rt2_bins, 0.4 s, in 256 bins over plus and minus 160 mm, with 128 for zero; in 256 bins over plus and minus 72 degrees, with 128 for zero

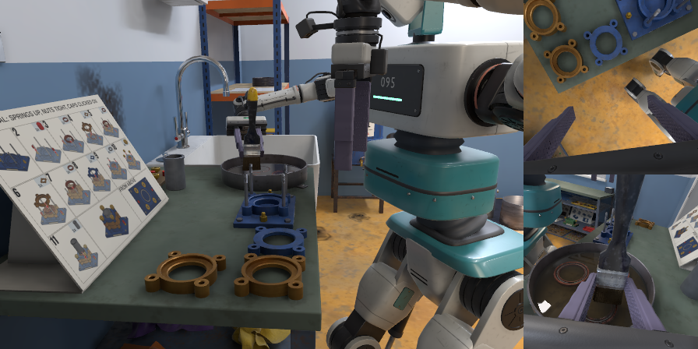R 327 -411 71, 15 90 -42, 99 -15 3, 50. L 320 163 186, 1 0 -100, -65 -76 -1, 128. Base. Camera 648 726 331, -28 -92 -27, -95 30 -2

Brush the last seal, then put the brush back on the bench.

0 98 132 128 129 136 128 176 128 128 128 128 128 128 0 128 128 128
